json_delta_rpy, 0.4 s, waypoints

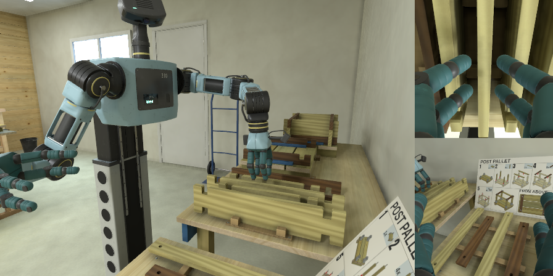R 293 -491 241, 87 49 -7, 48 -87 -12, 112, tips 19 -66 131, 19 66 131, -19 66 131, -19 -66 131. L 522 6 129, 9 1 -100, 7 -100 0, 25, tips 19 21 131, 19 -21 131, -19 -20 131, -19 21 131. Base. Camera 758 -715 399, -50 84 -20, 86 51 -1

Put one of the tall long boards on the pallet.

{"right": {"position": {"x": -0.2, "y": 0.5, "z": 0.3}, "rotation": {"roll": -0.1, "pitch": -0.1, "yaw": 0.0}}, "left": {"position": {"x": -0.8, "y": -0.6, "z": -34.6}, "rotation": {"roll": -0.1, "pitch": 0.1, "yaw": 0.0}, "grip": 0.21, "index": {"index_x": 0.0, "index_y": -0.1, "index_z": -0.1}, "middle": {"middle_x": 0.0, "middle_y": 0.4, "middle_z": 0.0}, "ring": {"ring_x": 0.0, "ring_y": -0.1, "ring_z": 0.0}}, "base": {"forward": -0.1, "left": 0.1, "turn_left": 0.0}}
